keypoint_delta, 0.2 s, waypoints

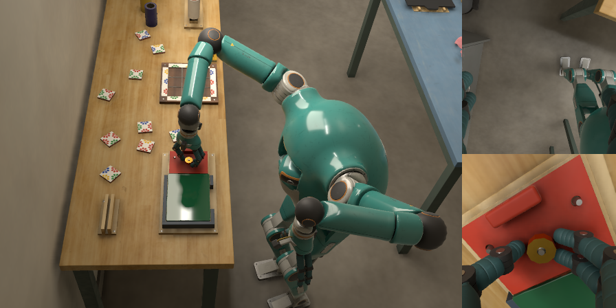R -53 1463 1181, 0 100 0, 91 0 -41, 28, tips 0 -23 145, 12 23 146, -12 22 146. L 265 1277 695, 0 100 0, -31 0 95, 126, tips 0 75 145, 12 -74 147, -12 -74 147. Base. Camera 1518, 5 77 64, 100 -7 0

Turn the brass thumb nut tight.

R500501499491500477508500522t500500500i500500500m500500500 L500500500 B500500500
